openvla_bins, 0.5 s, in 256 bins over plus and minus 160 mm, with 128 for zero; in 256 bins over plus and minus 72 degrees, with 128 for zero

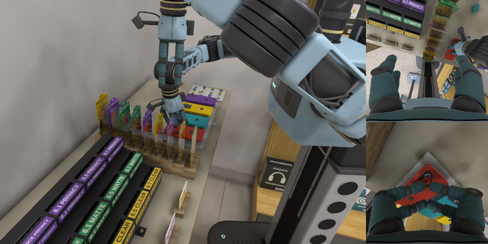R -31 12 944, 9 79 60, -49 -49 72, 5, tips 19 -10 109, 19 11 109, -19 6 108, -19 -6 108. L -31 -128 636, -6 85 53, -1 -53 85, 112, tips 19 66 131, 19 -66 131, -19 -66 131, -19 66 131. Base. Camera 568, 7 -84 -53

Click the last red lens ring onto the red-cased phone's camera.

127 139 136 128 128 128 0 128 128 128 128 127 128 128 128 128 128 129 128 128 128 128 128 128 128 255 128 128 128 128 128 128 128 128 128 128 128 128 128 128 128
